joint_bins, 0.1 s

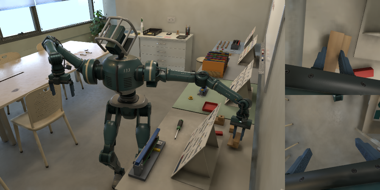R joints -20 138 37 106 -45 84 -142, 390 -253 345, 0 0 -100, 0 100 0, 110. L joints 49 90 -72 41 -57 70 -75, 286 760 63, 24 -9 -97, -33 -95 0, 29. Torso joints 354. Base. Camera 1439 435 925, -87 -18 -46, -19 98 -3

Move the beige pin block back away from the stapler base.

128 128 128 128 128 128 128 255 127 127 128 127 129 127 127 50 128 128 128 128
